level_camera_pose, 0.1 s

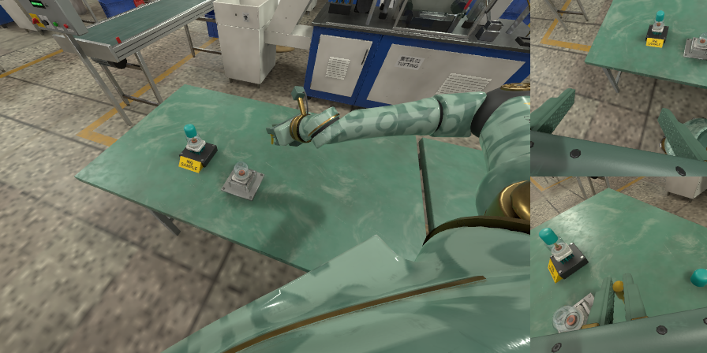R 24 397 473, -51 55 66, 78 -1 62, 13. L -440 155 28, -9 73 67, 92 32 -21, 110. Base. Head -26 54. Camera 583, 0 81 59, 100 0 0
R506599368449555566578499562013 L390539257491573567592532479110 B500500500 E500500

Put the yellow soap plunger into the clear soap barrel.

R504599367447555564577500564000
